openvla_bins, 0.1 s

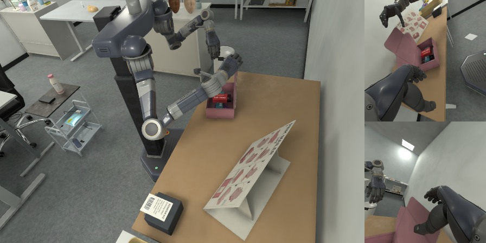R 233 -268 1056, 35 -10 93, 45 -85 -26, 77, tips 15 1 125, 21 93 125, 4 93 125, -13 93 122, -27 91 108. L 189 -440 1406, 14 68 72, -17 -70 69, 68, tips 15 -5 125, 20 -88 125, 4 -88 125, -12 -88 121, -27 -90 109. Base. Camera 1694, -13 -68 -72

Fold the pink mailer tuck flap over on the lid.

129 128 128 128 128 128 205 128 128 128 128 128 128 128 128 128 128 128 128 128 128 128 129 128 128 128 128 128 180 128 128 128 128 128 128 128 128 128 128 128 128 128 128 128 128 128 128
